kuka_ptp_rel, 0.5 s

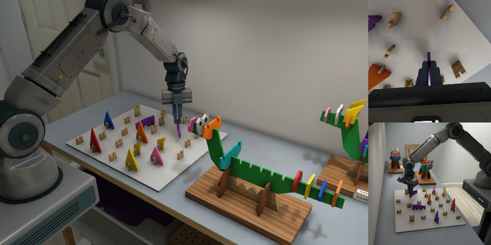R joints 8 49 4 85 -10 52 -39, 625 -74 72, -10 -8 -99, 65 -76 0, 5. Torso joints 519. Base. Camera -261 -702 653, 73 49 -48, 55 -83 -2

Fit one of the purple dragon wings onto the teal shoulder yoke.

PTP_REL {A1 9.91, A2 -4.85, A3 3.11, A4 -0.89, A5 -1.18, A6 4.05, A7 -17.18}
GRIP(0.0)
